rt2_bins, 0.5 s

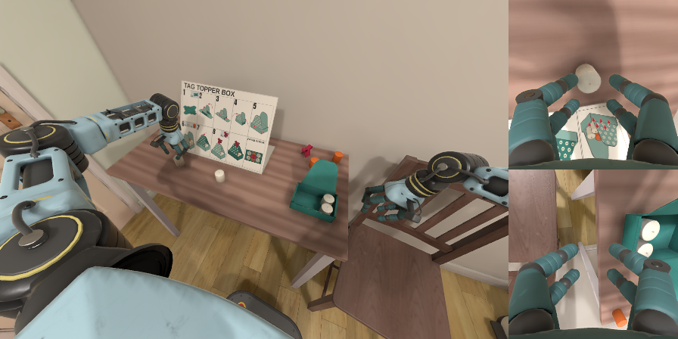R 527 -171 92, -2 26 -97, -7 96 26, 36, tips 19 -26 131, 19 26 131, -19 26 131, -19 -26 131. L 448 588 77, -1 23 -97, -6 97 23, 36, tips 18 26 131, 19 -26 131, -19 -26 131, -19 26 131. Base. Head 27 48. Camera 123 38 567, 59 31 -74, 46 -89 0

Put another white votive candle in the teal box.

0 128 128 128 128 128 128 174 128 128 128 128 128 128 128 128 128 128 128 128 128 128 107 128 128 128 199 128 123 126 128 134 126 128 135 126 128 121 126 128 128 128 128 128
